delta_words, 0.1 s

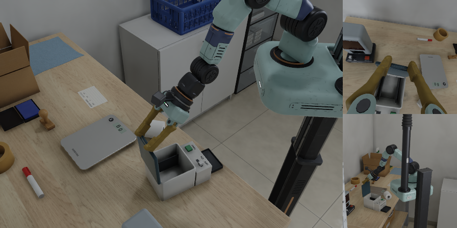R -61 565 515, -63 70 -35, -48 0 87, 39. Camera 796, 0 68 73, 100 -1 0

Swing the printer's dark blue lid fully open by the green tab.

R left 21 down 4 near 11 tipleft 1 close 8
